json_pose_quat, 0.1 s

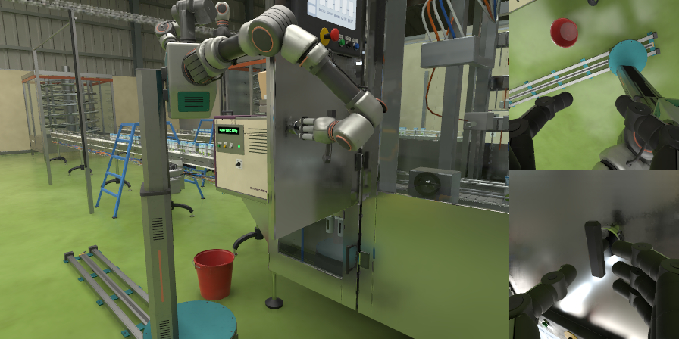R 382 -488 1191, -1 100 1, -100 -1 5, 36, tips 0 -27 145, 23 26 147, 0 26 147, -23 27 147. L 276 398 1546, 0 0 -100, 0 -100 0, 43, tips 0 31 145, 23 -103 129, 0 -29 146, -23 -103 129. Base. Camera -95 -1478 1248, 27 95 -17, 96 -28 -2
{"right": {"position": [0.382, -0.488, 1.191], "rotation": [0.489, -0.488, 0.508, 0.515], "gripper": 0.036, "thumb": [0.000, -0.027, 0.145], "index": [0.023, 0.026, 0.147], "middle": [0.000, 0.026, 0.147], "ring": [-0.023, 0.027, 0.147]}, "left": {"position": [0.276, 0.398, 1.546], "rotation": [0.000, 1.000, 0.000, 0.000], "gripper": 0.043, "thumb": [0.000, 0.031, 0.145], "index": [0.023, -0.103, 0.129], "middle": [0.000, -0.029, 0.146], "ring": [-0.023, -0.103, 0.129]}, "base": [0.000, 0.000, 0.000]}

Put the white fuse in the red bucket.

{"right": {"thumb": [0.000, -0.028, 0.145], "ring": [-0.023, 0.026, 0.147]}, "left": {"thumb": [0.000, 0.032, 0.145], "middle": [0.000, -0.030, 0.146], "ring": [-0.023, -0.102, 0.129]}, "base": [0.001, 0.000, -0.001]}
